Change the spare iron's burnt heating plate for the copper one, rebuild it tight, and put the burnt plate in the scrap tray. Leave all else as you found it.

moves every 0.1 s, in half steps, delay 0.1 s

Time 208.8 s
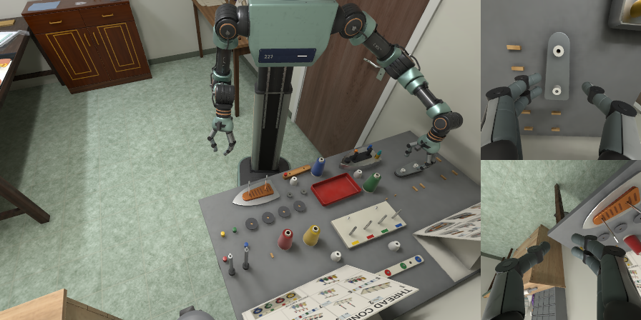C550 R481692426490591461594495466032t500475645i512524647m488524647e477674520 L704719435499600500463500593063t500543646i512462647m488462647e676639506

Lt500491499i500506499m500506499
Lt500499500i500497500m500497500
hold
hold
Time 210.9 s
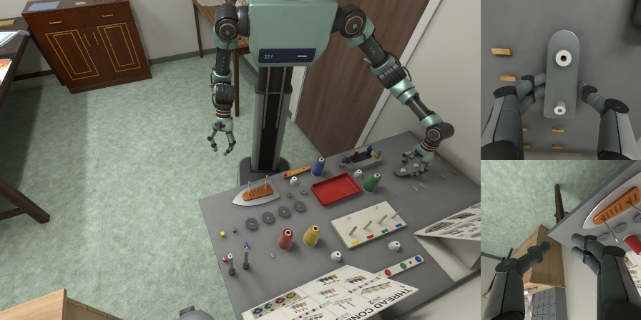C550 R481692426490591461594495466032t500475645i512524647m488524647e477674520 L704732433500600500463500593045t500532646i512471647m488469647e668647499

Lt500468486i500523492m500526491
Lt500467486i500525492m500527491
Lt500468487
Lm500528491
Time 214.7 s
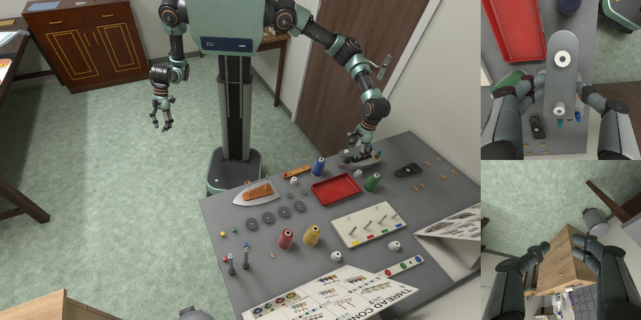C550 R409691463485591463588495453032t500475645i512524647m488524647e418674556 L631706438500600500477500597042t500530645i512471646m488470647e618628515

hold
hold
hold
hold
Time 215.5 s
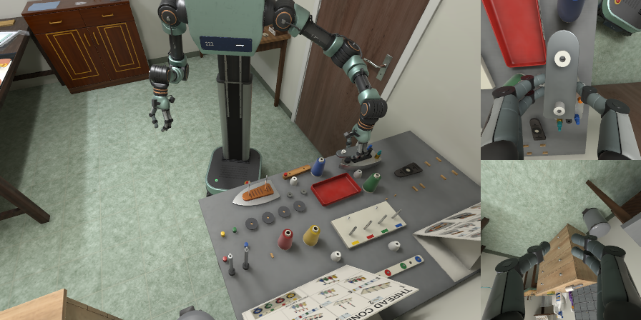C550 R409691463485591462588495453032t500475645i512524647m488524647e418674556 L626705436500600500476500597042t500530645i512471646m488470647e617630514

L416492455500496500500
L408490453500496500500
L406490454499496498500
L405490452499496498500
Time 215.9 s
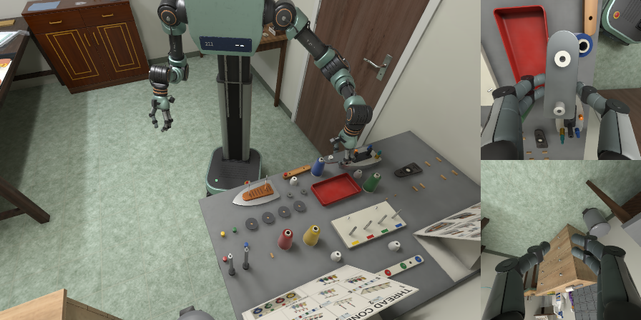C550 R409692463485591463588495453032t500475645i512524647m488524647e418674556 L608704426500600500474500596042t500530645i512471646m488470647e607644507

L405490452500496500500
L404490450500496500500
L406490454500496500500
L408490453500496500500
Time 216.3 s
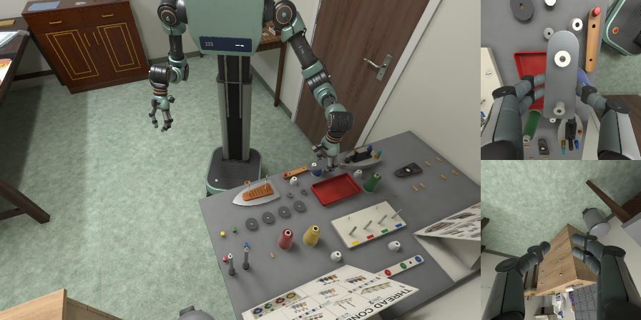C550 R409692463485591462588495453032t500475645i512524647m488524647e418674556 L587702415500600500470500596042t500530645i512471646m488470647e590655495

L405490452498496501500
L408490453500496500500
L408490453500496500500
L406490454499496498500
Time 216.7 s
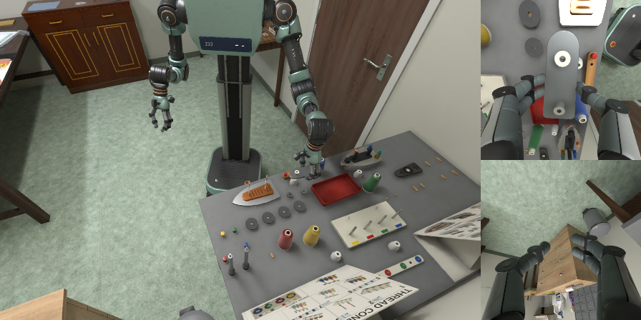C550 R408692463485591462588495453032t500475645i512524647m488524647e418674556 L565701403500600500467499594042t500530645i512471646m488470647e566658481

L409490455497496499500
L411490455498496501500
L424492462500496500500
L437492469
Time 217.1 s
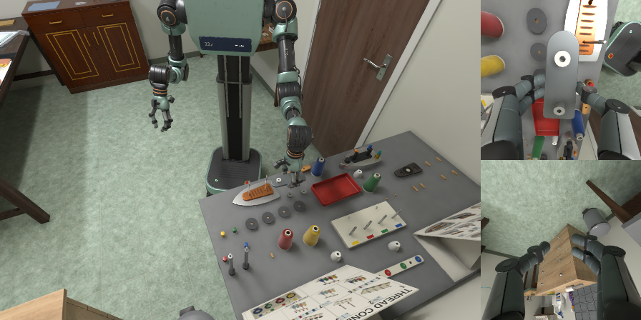C550 R408692463485591462588495453032t500475645i512524647m488524647e418674556 L547700394500600500464500593042t500530645i512471646m488470647e553655474

L456492479498498501500
L473494488498498501500
L486496496
hold
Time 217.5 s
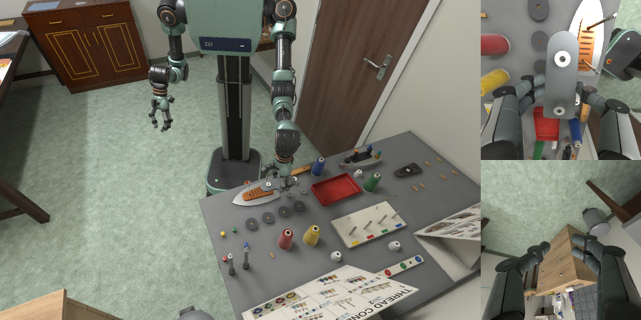C550 R408692463485591462588495453032t500475645i512524647m488524647e418674557 L539699390500600500463500593042t500530645i512471646m488470647e545650469

hold
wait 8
L501498502
hold
L501496502
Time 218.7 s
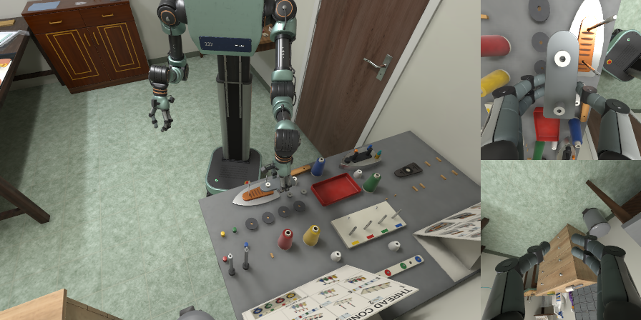C550 R408692463485591462588495453032t500475645i512524647m488524647e418674557 L539699389500600500463500593042t500530645i512471646m488470647e545650469

hold
hold
L486496512
L469496522
L448498531
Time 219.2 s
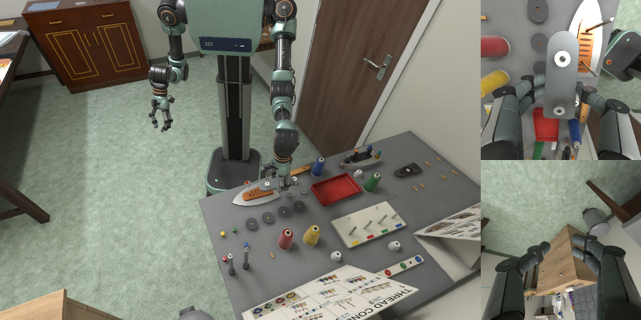C550 R408692463485591462588495453032t500475645i512524647m488524647e418674557 L537699391500600500463500593042t500530645i512471646m488470647e544651469

L439498538500502500500
L437498539
L446500535500502500500t500469488m500529490
L466506521
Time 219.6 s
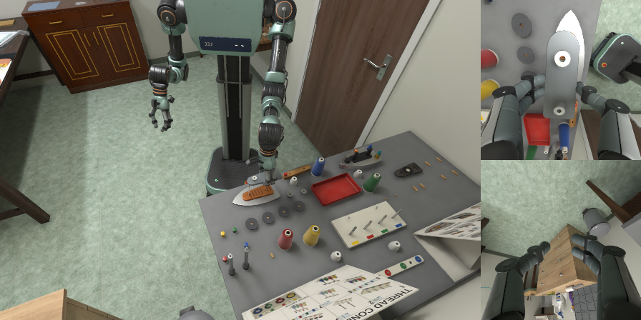C550 R408692463485591462588495453032t500475645i512524647m488524647e418674557 L524699398500600500464500593042t500530645i512471646m488470647e537656475

L485512510
L496510505
hold
hold
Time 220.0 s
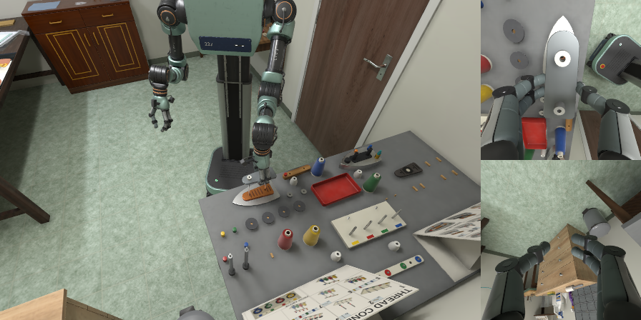C550 R408692463485591462588495453032t500475645i512524647m488524647e418674556 L521702400500600500464500593042t500530645i512471646m488470647e533657478

hold
L501498502
L501502502
L501506502
L502508503
L502506503
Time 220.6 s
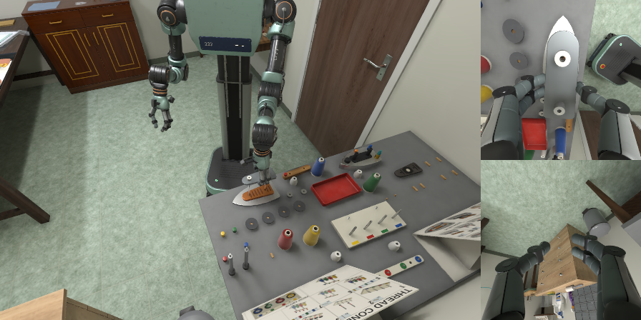C550 R408692463485591462588495453032t500475645i512524647m488524647e418674557 L521703400500600500465500593042t500530645i512471646m488470647e533657478

L501506502
L499506503
L499508503
hold
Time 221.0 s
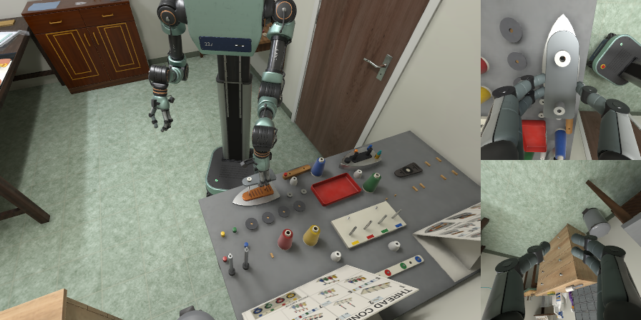C550 R408692463485591462588495453032t500475645i512524647m488524647e418674557 L521705400500600500464500593042t500530645i512471646m488470647e533658478

L501500502
hold
hold
hold
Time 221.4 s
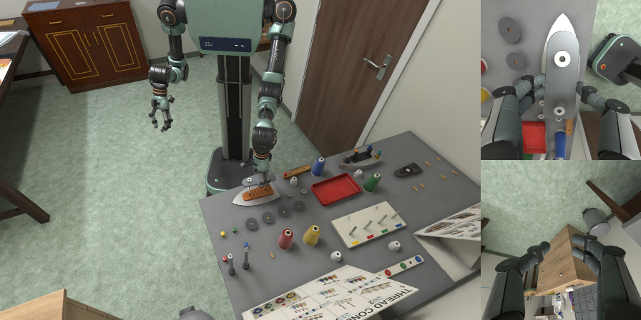C550 R408692463485591462588495453032t500475645i512524647m488524647e418674557 L521706400500600500464500593042t500530645i512471646m488470647e533658478

L501510502
L501526502
L502542503
L502554503
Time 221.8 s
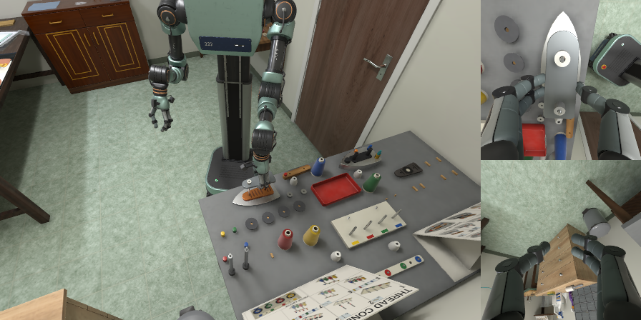C550 R408692463485591462588495453032t500475645i512524647m488524647e418674557 L521710400500600500465500593042t500530645i512471646m488470647e534658478

L501566502
L499568503
L499554503
L501538502
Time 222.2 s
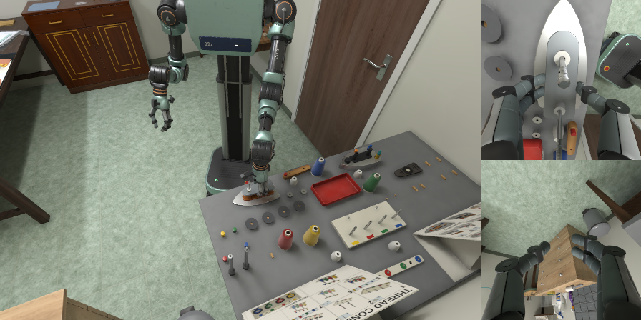C550 R408692463485591462588495453032t500475645i512524647m488524647e418674557 L521725400500600500465500593042t500530645i512471646m488470647e534658478

L501524502
L501512502
L499504503
hold
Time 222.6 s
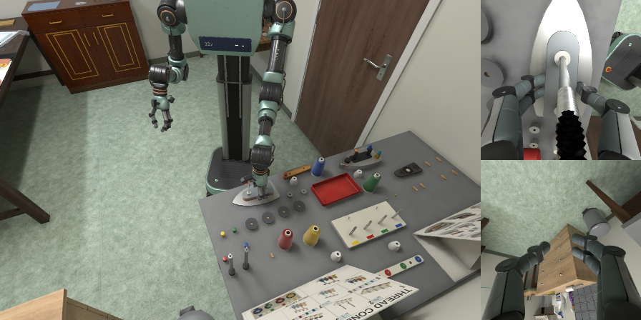C550 R408692463485591462588495453032t500475645i512524647m488524647e418674557 L521730400500600500464500593042t500530645i512471646m488470646e534657477

hold
Lt500476492i500519495m500522493
L501498502t500492498i500507499m500508498
Lt500501500i500499500m500499500
L501494502t500502500i500498500m500498500
L499480503t500503500i500497500m500497500
L501464502t500503500i500496500m500496500
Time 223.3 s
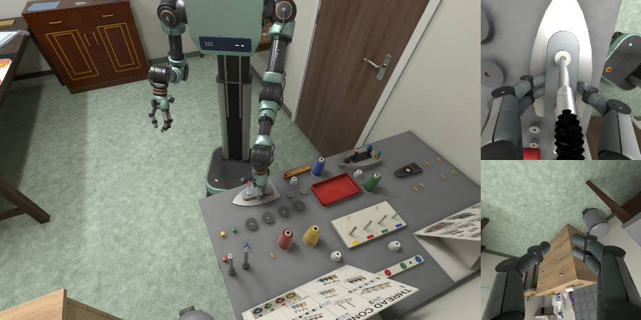C550 R408692463485591462588495453032t500475645i512524647m488524647e418674556 L521730400500600500464500593046t500532645i512470647m488468647e534657478

L501440502t500504500i500495500
L501418502i500496500m500498500
L499404503i500498500
L501398502
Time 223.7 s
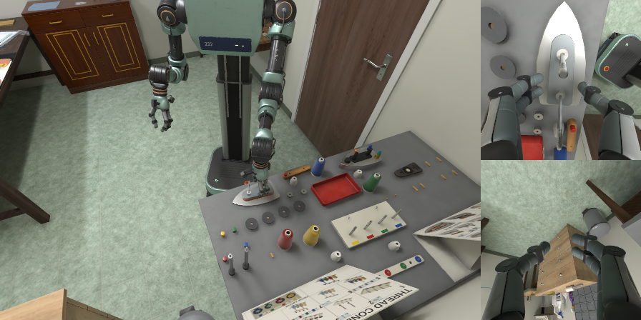C550 R408692463485591462588495453032t500475645i512524647m488524647e418674556 L521715400500600499464501593054t500536645i512465647m488464647e534658479

L506410503
L515430506
L540462514
L565488523
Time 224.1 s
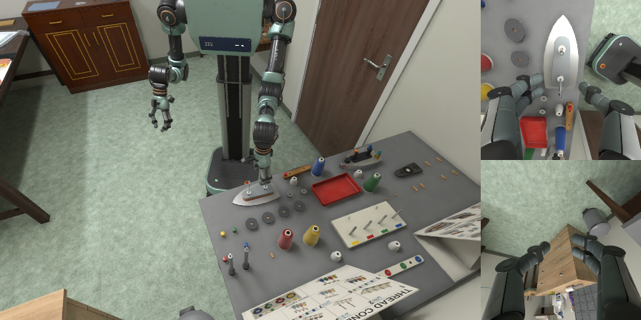C550 R408692463485591462588495453032t500475645i512524647m488524647e418674556 L522699400500600499465501594055t500537645i512465647m488464647e534658478

L585504533
L598506537502502499500
L604508539
L600510536
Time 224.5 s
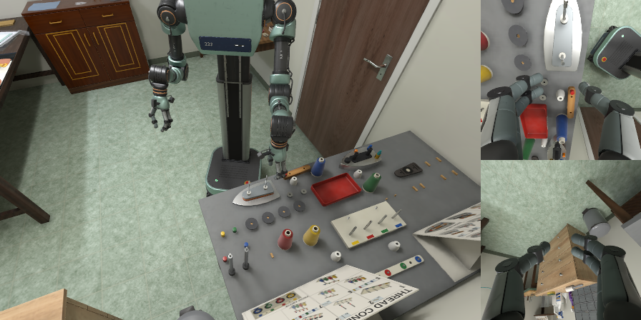C550 R408692463485591462588495453032t500475645i512524647m488524647e418674556 L539699406500600500465500594055t500537645i512465647m488464647e547662483

L601510538
L601508538
L601508538
L601510538501502502500
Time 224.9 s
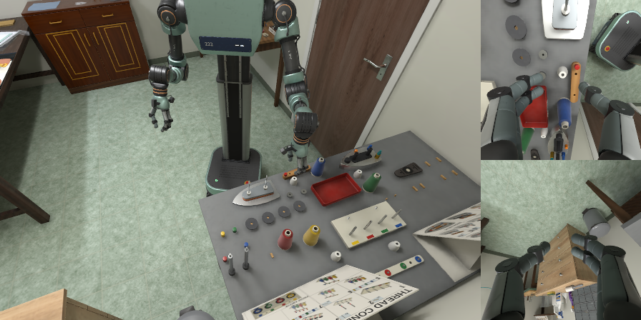C550 R408692463485591462588495453032t500475645i512524647m488524647e418674556 L564701415500600500465500594055t500537645i512465647m488464647e573663493

L598510537
L600510536
L598508537
L601508538
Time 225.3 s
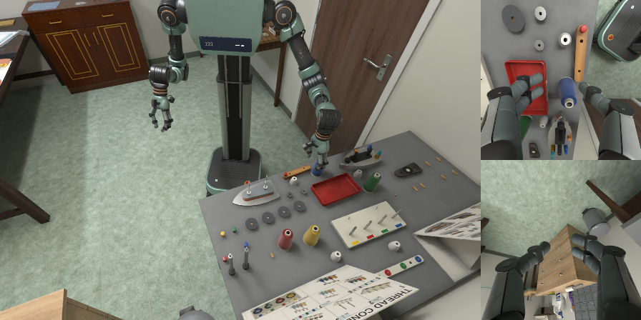C550 R409692463485591462588495453032t500475645i512524647m488524647e418674556 L583704422500600501466499594055t500537645i512465647m488464647e589657500

L598508537
L599508539
L596508538
L598508537499502498500
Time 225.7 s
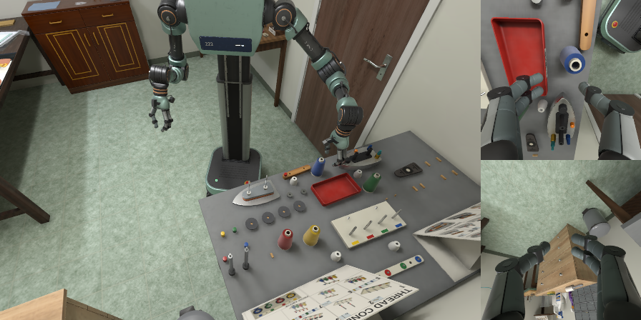C550 R409691463485591462588495453032t500475645i512524647m488524647e418674556 L608706430500600501466499594055t500537645i512465647m488464647e609642510

L598508537
L598508537
L598508537
L596508538
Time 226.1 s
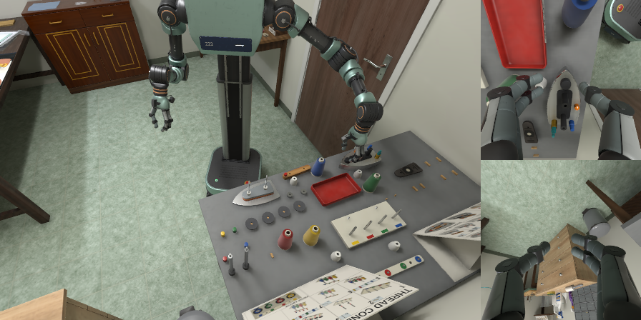C550 R409691463485591462588495453032t500475645i512524647m488524647e418674556 L627708437500600500467500594055t500537645i512465647m488464647e615634514

L590508535
L582510532500502500500
L554514523
L531518515
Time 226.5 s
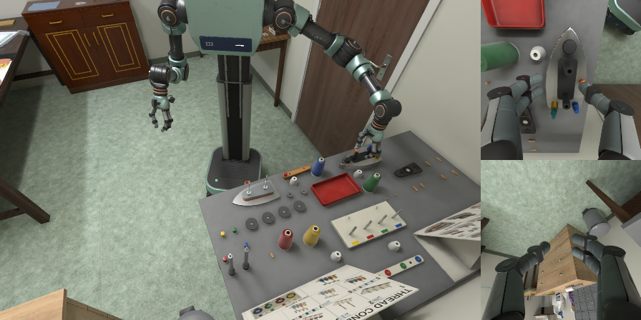C550 R409691463485591462588495453032t500475645i512524647m488524647e418674556 L649711445499600500468499595055t500537645i512465647m488464647e617630513

L511512508
L502502503
hold
hold
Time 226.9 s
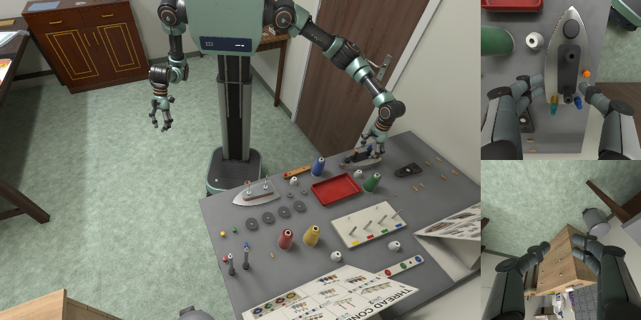C550 R409692463485591462588495453032t500475645i512524647m488524647e418674556 L652714446500600500468499595055t500537645i512465647m488464647e616631513

L497498502
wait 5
L498496501
hold
hold
hold
L497502506500498500500t500509500i500491500m500492500
L497508511t500517500i500483500m500483500
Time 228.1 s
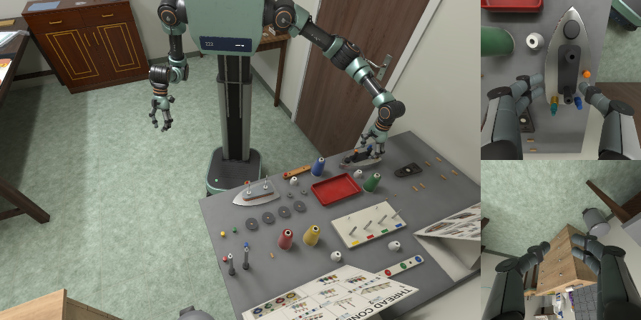C550 R409692463485591462588495453032t500475645i512524647m488524647e418674556 L652714445500600501468499595055t500537645i512465647m488464647e616631512

L495510512499498498500t500524500i500476500m500476500
L494512510t500525500i500475500m500475500
L497512511500498500500t500517500i500482500m500482500
L497512511t500510499
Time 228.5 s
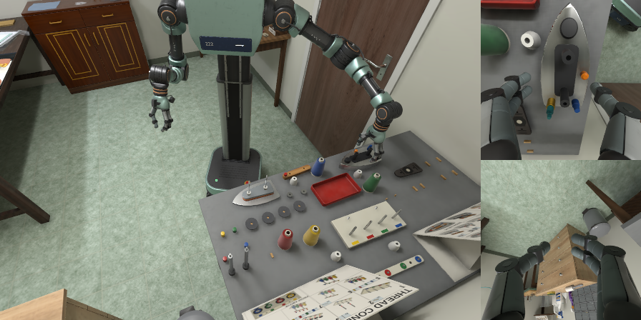C550 R409691463485591462588495453032t500475645i512524647m488524647e418674556 L651716447501600500467500594100t500559646i512442647m488442647e616632514

L495512507498498501500t500504500
L497512506t500501500
L498512505
L497514504
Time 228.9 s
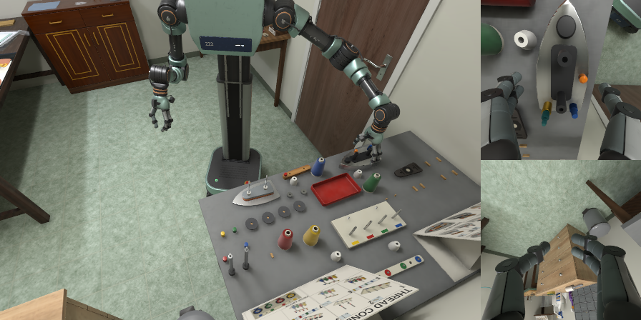C550 R409692463485591462588495453032t500475645i512524647m488524647e418674556 L651720449500600500465500594120t500569646i512432647m488432647e616633515

L497514504
L497516504
L499522503
L499530503
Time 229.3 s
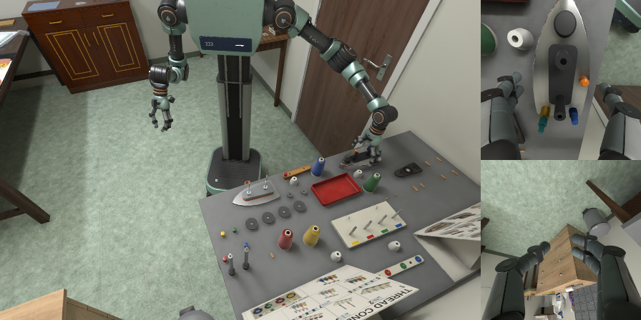C550 R409692463485591462588495453032t500475645i512524647m488524647e418674556 L651724449500600500465500594119t500569645i512432647m488432647e614636514

L498530501
L498526501
L498514501
hold
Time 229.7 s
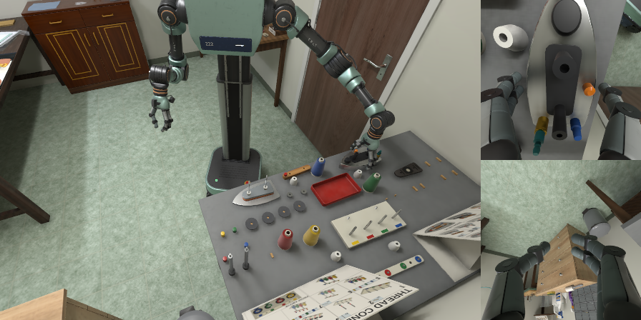C550 R409692463485591462588495453032t500475645i512524647m488524647e418674556 L651731449499600500465500594119t500569645i512432647m488432647e610641510

hold
Lt500495500i500503500m500503500
Lt500487500i500511500m500511500
hold
Lt500491500i500510500m500510500
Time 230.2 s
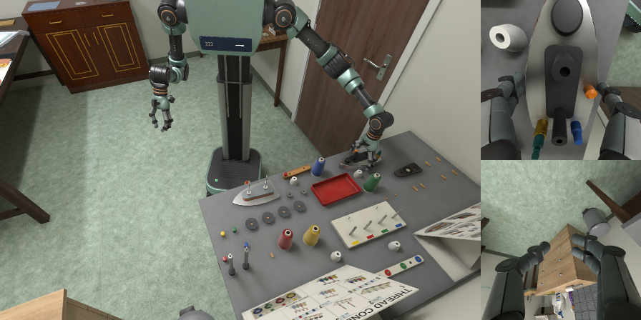C550 R409691463485591462588495453032t500475645i512524647m488524647e418674556 L651731449500600500465500594111t500564646i512436647m488436647e610641510

Lt500504501i500498500m500498500
Lt500492502i500506501m500508501
Lt500477502i500517501m500518501
Lt500464498i500529500m500530500
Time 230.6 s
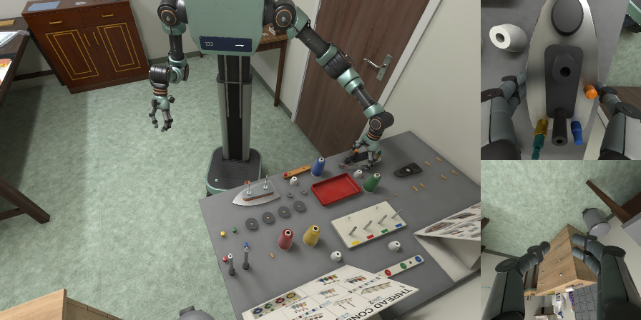C550 R409692463485591462588495453032t500475645i512524647m488524647e418674556 L651731449500600500465500594102t500561646i512442647m488441647e610641510

hold
Lt500464497i500528499m500530499
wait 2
L499494503
L499482503
L498462501500498500500
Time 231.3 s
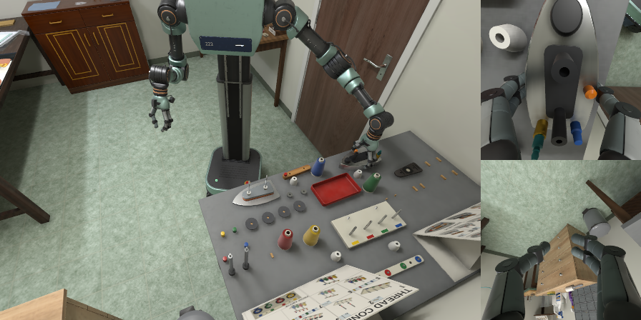C550 R409692463485591463588495453032t500475645i512524647m488524647e418674556 L650731449500600500465500594097t500558646i512445647m488443647e610641511

L491438496
L476418490499500498500
L454418480
L434426468
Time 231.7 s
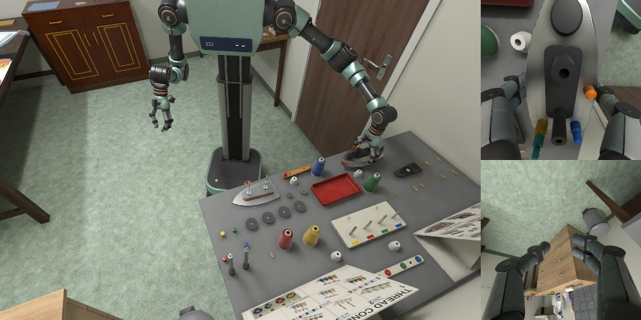C550 R409691463485591462588495453032t500475645i512524647m488524647e418674556 L649720448500600500465500594097t500557646i512445647m488443647e616633515

L424430462
L423434460
L418446456
L415462453
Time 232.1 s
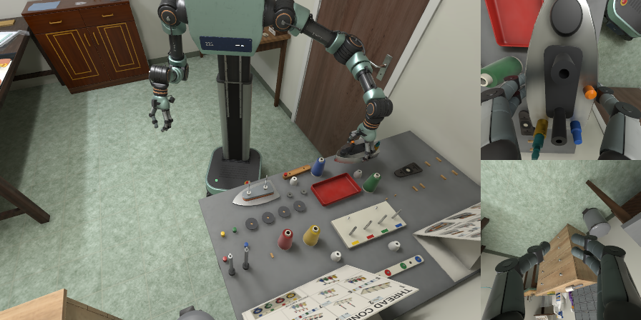C550 R409692463485591463588495453032t500475645i512524647m488524647e418674556 L632705438501600500465501594097t500557646i512445647m488443647e618628515

L409476452
L406484449
L403486449
L407486451
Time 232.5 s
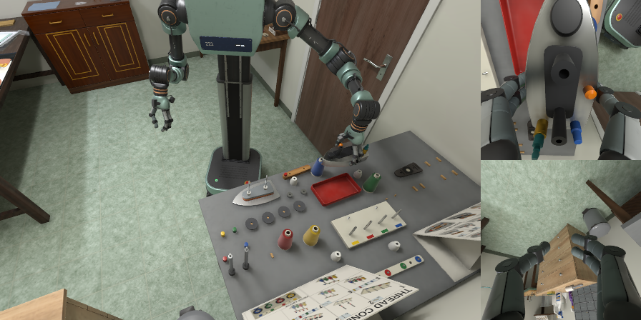C550 R409691463485591463588495453032t500475645i512524647m488524647e418674556 L612701427500600500465500594097t500557646i512445647m488443647e607643506

L404486450
L407488451
L407488451
L405488452500502500500
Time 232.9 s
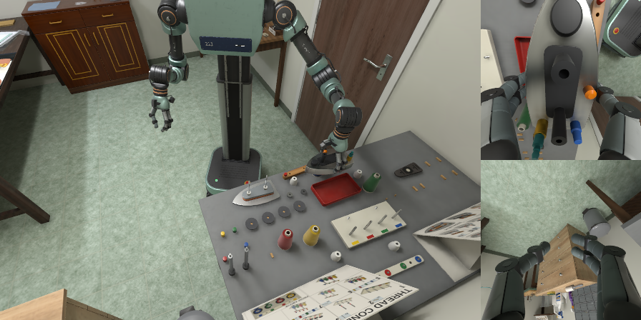C550 R409692463485591463588495453032t500475645i512524647m488524647e418674556 L595700418500600500465500593097t500557646i512445647m488443647e594652497

L408486453
L404486450
L406486449
L407488451
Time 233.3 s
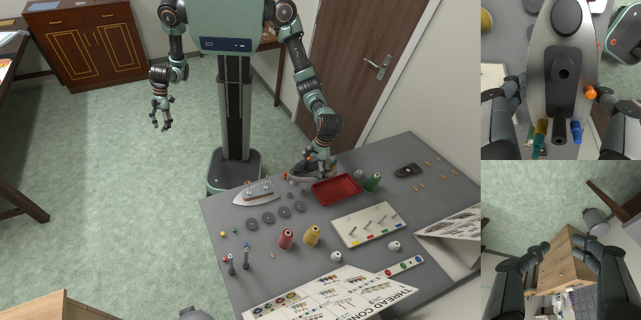C550 R409692463485591463588495453032t500475645i512524647m488524647e418674556 L574698406500600500465500594097t500557646i512445647m488443647e575657484

L407486451
L408486453
L407486451
L410488454
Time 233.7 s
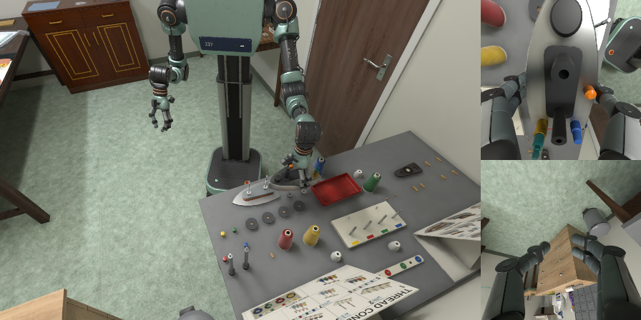C550 R409692463485591463588495453032t500475645i512524647m488524647e418674557 L554697395500600500465500594097t500557646i512445647m488443647e556654473

L422488459
L440488469
L457490480
L472490486
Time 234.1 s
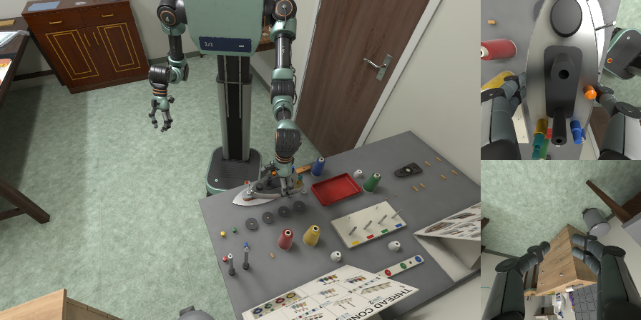C550 R408692463485591463588495453032t500475645i512524647m488524647e418674557 L537696386500600501465500594097t500557646i512445647m488443647e544646465

L486492496
hold
hold
L501494502
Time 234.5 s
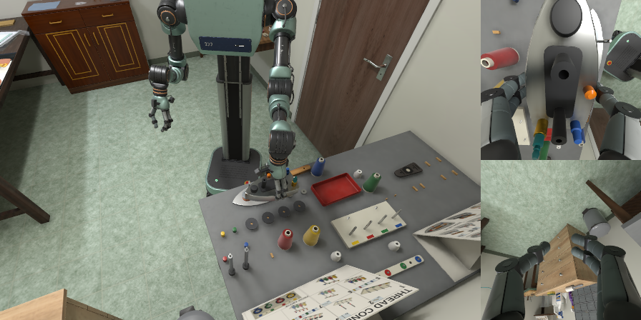C550 R408692463485591462588495453032t500475645i512524647m488524647e418674557 L533695384500600500465500594097t500557646i512445647m488443647e541644463

L501494502
hold
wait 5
L502494503
hold
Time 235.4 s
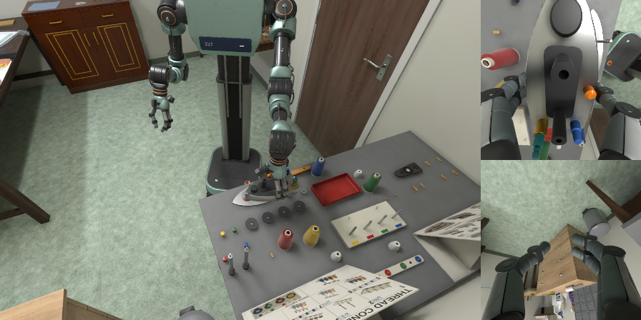C550 R408692463485591462588495453032t500475645i512524647m488524647e418674557 L533695384500600500465500594097t500557646i512445647m488443647e541643463

hold
hold
L492494514
L482494526
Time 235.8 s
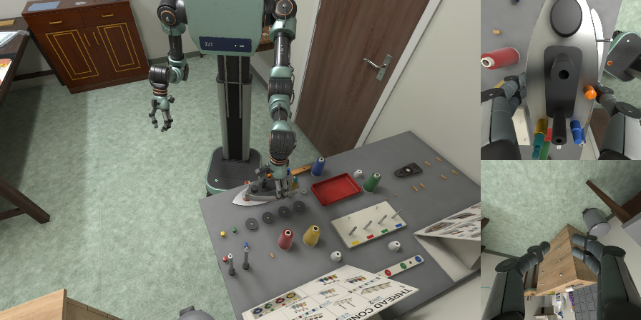C550 R408692463485591462588495453032t500475645i512524647m488524647e418674557 L534695384500600500465500594097t500557646i512445647m488443647e541643463

L469496540
L463494548
L458494553502502499500
L460496552
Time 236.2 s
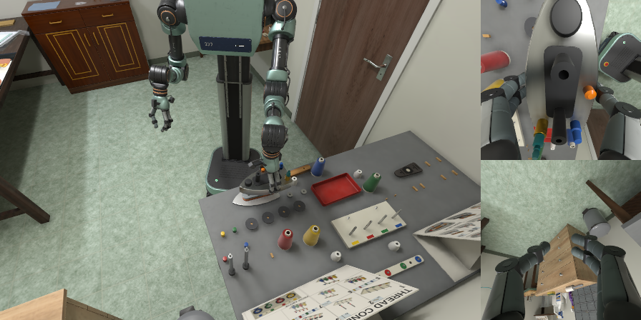C550 R408692463485591463588495453032t500475645i512524647m488524647e418674557 L526695394500600500466500594097t500557646i512445647m488443647e536652471

L468506541
L479520528
L490532515
L498534505
